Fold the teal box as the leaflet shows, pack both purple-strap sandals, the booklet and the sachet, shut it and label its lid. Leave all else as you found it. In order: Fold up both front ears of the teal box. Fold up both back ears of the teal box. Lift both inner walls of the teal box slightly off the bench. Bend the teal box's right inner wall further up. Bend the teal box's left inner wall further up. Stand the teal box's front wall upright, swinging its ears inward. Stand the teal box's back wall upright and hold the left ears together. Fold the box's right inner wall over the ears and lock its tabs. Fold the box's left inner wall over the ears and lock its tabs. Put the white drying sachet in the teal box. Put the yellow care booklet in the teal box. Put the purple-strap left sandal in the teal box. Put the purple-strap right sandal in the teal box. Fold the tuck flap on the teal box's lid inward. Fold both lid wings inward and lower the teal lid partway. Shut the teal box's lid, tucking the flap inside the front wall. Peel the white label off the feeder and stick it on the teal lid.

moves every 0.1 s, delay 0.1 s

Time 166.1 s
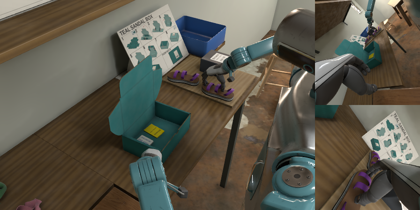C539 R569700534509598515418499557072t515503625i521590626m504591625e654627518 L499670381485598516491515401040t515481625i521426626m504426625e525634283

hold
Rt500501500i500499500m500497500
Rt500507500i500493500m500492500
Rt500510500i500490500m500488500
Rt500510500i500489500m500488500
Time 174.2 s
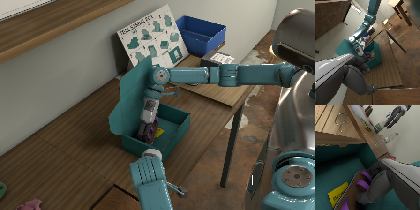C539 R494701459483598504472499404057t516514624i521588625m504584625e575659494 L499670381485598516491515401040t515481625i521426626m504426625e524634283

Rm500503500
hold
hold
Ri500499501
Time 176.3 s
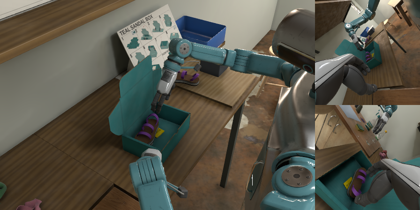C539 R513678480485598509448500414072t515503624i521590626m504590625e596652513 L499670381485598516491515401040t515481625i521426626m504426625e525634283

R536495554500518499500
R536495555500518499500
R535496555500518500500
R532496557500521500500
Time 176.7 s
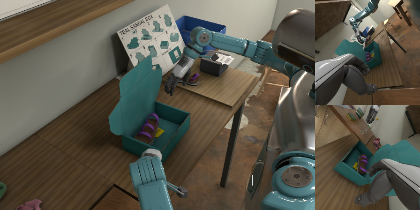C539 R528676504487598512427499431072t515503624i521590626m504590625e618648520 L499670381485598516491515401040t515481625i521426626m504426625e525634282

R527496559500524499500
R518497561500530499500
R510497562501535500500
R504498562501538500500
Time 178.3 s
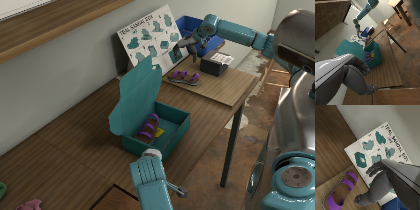C539 R537681562507599516408500540072t515503624i521590626m504590625e623644521 L499670381485598516491515401040t515481625i521426626m504426625e524634283

R486526498
R486530498
R490529498
R495526499
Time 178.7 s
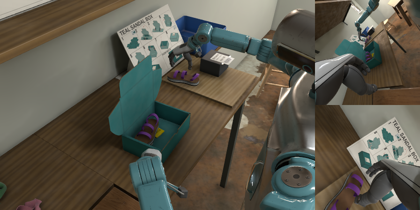C539 R531692562507599515408500540072t515503624i521590626m504590625e618649520 L499670381485598516491514401040t515481625i521426626m504426625e524634283

R499524500
R500521500
R500513500
hold
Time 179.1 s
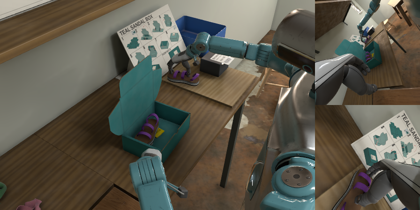C539 R531700562506599516408499540072t515503624i521590626m504590625e617652519 L499670381485598516491515401040t515481625i521426626m504426625e524634283

hold
R500502500500500499500
hold
Rt500504500i501499500m500497500
Rt500509500i500493500m500492500
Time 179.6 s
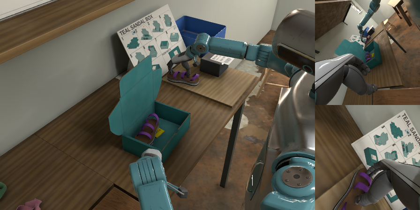C539 R531701562506598516408499540072t515504624i521590626m504590625e617652519 L499670381485598516491515401040t515481625i521426626m504426625e524634283

Rt500513500i500489500m500488500
Rt500512500i500489500m500488500
Rt500511500i500489500m500488500
Rt500505500i500489500m500489500
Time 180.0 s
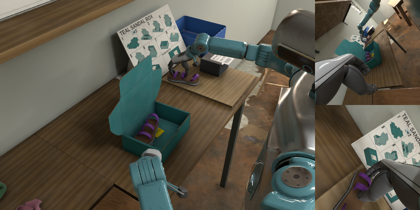C539 R531700561506598516408499540048t515516624i521582626m504576625e617652519 L499670381485598516491515401040t515481625i521426626m504426625e524634283

Rt500496500i500489500m500495500
Ri501488500m500501500
Rt500504499i501500499m500498499
Rt501514499i500500499m500496499
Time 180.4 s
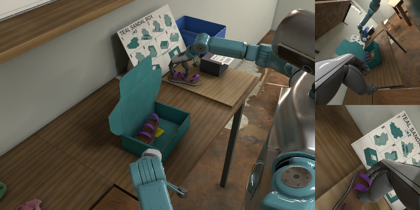C539 R531700562506598516408499540047t515512624i521574626m504574626e617652519 L499670381485598516491515401040t515481625i521426626m504426625e524634283

Rt501518498i500495498m500493498
Ri500492499
Rt500514498i500489499m500491498
Ri500491499m500490498
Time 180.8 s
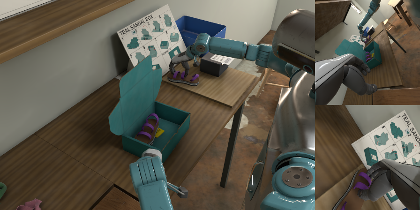C539 R531700561506599516408499540038t515519624i521572625m504572626e618652519 L499670381485598516491515401040t515481625i521426626m504426625e524634283

Rt500513498
Rm500491497
R501502501
hold
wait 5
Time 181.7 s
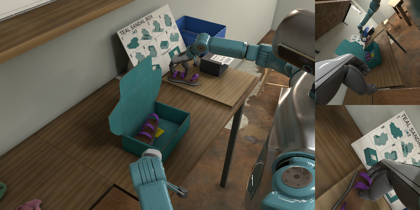C539 R531700562506599516408499540037t515520624i521571625m504571626e618652519 L499670381485598516491515401040t515481625i521426626m504426625e524634283

hold
R501494500
R501486500
R499477501
R499470500
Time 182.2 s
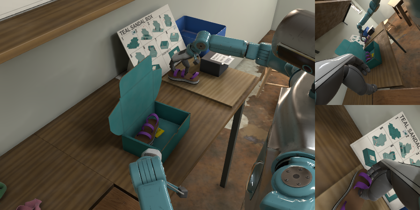C539 R531695562507598516408500540034t516521624i521570625m504571625e618651519 L499670381485598516491514401040t515481625i521426626m504426625e524634283

R500462499
R501457498500498500500
R502459489500488500500
R504466478500477500500
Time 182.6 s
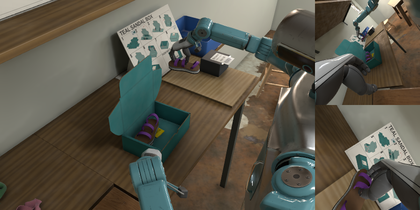C539 R531679560506598517406500534033t516522623i521570624m504570625e618645521 L499670381485598516491514401040t515481625i521426626m504426625e524634283

R505481469500467499500t499510499i500497500m500492498
R506494464500460499500
R507501462499457500500
R507502462499457500500t499509498i500495499e504499500
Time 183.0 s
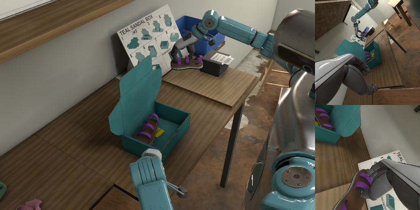C539 R534674546497598518402500480032t515523624i521570625m504569625e623644521 L499670381485598516491515401040t515481625i521426626m504426625e524634283

R507502461499457500500
R506501461499456500500
R506502461499456499500
R504502459499458499500
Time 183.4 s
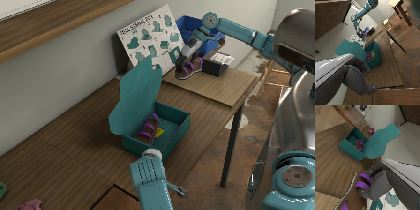C539 R536674529487598512433500426030t515524623i521569624m504568625e620645521 L499670381485598516491514401040t515481625i521426626m504426625e525634283

R497502450499463500500i501497500
R489502442499470500500
R481502438500481499500
R476502439500492499500i500496499m500494497e474507492
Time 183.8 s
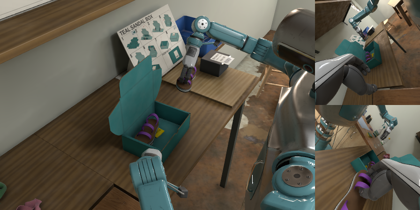C539 R532675506483598506470500404030t515524623i521570625m504568625e610649518 L499670381485598516491514401040t515481625i521426626m504426625e524634283

R473501440
R473501441
R472501441
R472501442
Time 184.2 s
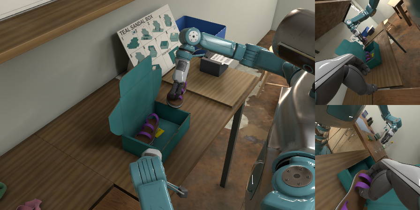C539 R520676481484599505472501404030t515524623i521569624m504568624e597652513 L499670381485598516491514401040t515481625i521426626m504426625e524634283

R473501442
R474502443
R479511450
R485520461e483508483
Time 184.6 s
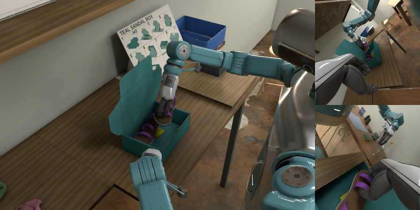C539 R509678457484599505472501404030t515524623i521569624m504568624e582654503 L499670381485598516491514401040t515481625i521426626m504426625e524634283

R493528478
R500532492
R502532499
R502528500
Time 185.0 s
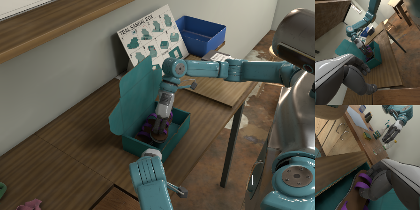C539 R508690451484599505472500404030t515524623i521569624m504568624e582660500 L499670381485598516491514401040t515481625i521426626m504426625e525634283

R501525500
R500523500
R500519501
R500517501t501511499i500493499m500493500
